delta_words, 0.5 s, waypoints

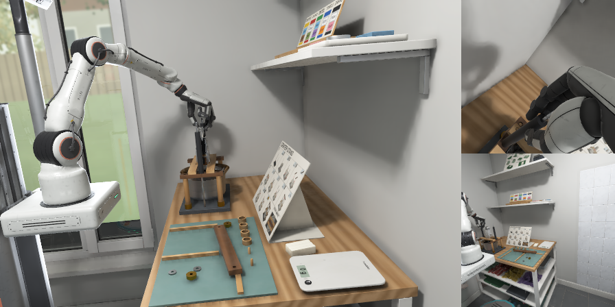R -157 227 1681, 4 100 1, 96 -4 28, 12, tips 22 49 177, 35 82 178, 9 82 178, -14 61 80, -31 59 72. Base. Camera 554, -2 21 98, 100 8 0

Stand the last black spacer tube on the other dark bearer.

R down 2 near 1 tipnear 1 open 24t499489500i499512500m500513500r500496508l501498507 B500501500
